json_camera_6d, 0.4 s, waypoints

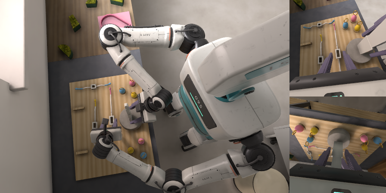R -62 91 961, -50 31 81, 17 95 -27, 60. L -172 128 997, -5 -27 96, 100 -9 3, 43. Base. Camera 1915, 0 -27 -96
{"right": {"position": [-0.062, 0.091, 0.961], "rotation": [0.849, -0.001, 0.528, 0.166, 0.950, -0.266], "gripper": 0.060}, "left": {"position": [-0.172, 0.128, 0.997], "rotation": [-0.075, -0.960, -0.268, 0.996, -0.086, 0.026], "gripper": 0.043}, "base": [0.000, 0.000, 0.000]}

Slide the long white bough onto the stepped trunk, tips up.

{"right": {"position": [-0.028, 0.071, 0.926], "rotation": [0.879, 0.090, 0.467, 0.068, 0.948, -0.310], "gripper": 0.060}, "left": {"position": [-0.172, 0.128, 0.997], "rotation": [-0.075, -0.960, -0.268, 0.996, -0.086, 0.027], "gripper": 0.043}, "base": [0.000, 0.000, 0.000]}
